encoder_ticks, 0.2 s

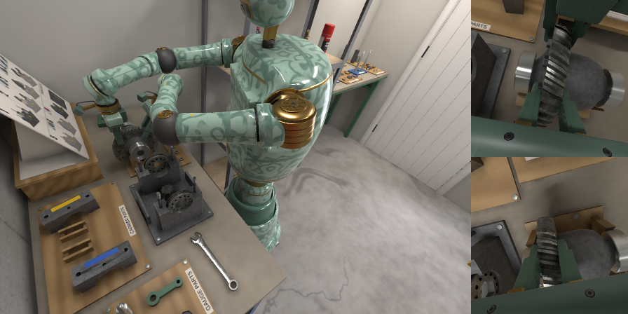R joints 86 12 -81 70 115 -113 -109, 554 -56 952, -1 0 -100, 40 -92 -1, 23. L joints 84 -12 -94 83 93 -133 -16, 472 -91 952, 55 24 -80, 39 -92 -1, 23. Torso joints 331. Base. Camera 331 643 1501, -23 -70 -68, -97 21 11
3028,2189,1128,2848,3358,759,804,23,3002,1910,978,2993,3108,537,1869,23,331,0,0,2048

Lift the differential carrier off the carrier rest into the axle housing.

3088,2200,1130,2875,3434,707,850,0,3069,1913,1009,3027,3213,471,1920,0,334,0,0,2048
